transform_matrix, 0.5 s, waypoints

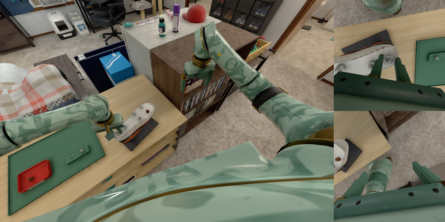R 440 -269 314, 0 0 -100, 0 -100 0, 110. L 394 138 171, 0 0 -100, 4 100 0, 28. Base. Camera 91 -22 711, 53 -17 -83, -31 -95 0
right matrix: 1.000 0.000 0.000 0.440 0.000 -1.000 0.000 -0.269 0.000 0.000 -1.000 0.314; gripper: 0.110
left matrix: -0.999 0.043 0.004 0.394 0.043 0.999 0.002 0.138 -0.004 0.002 -1.000 0.171; gripper: 0.028
base: 0.000 0.000 0.000

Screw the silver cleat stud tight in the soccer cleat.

right matrix: 1.000 0.000 0.000 0.441 0.000 -1.000 0.000 -0.269 0.000 0.000 -1.000 0.314
left matrix: -1.000 -0.019 0.002 0.393 -0.019 1.000 0.002 0.137 -0.002 0.002 -1.000 0.171
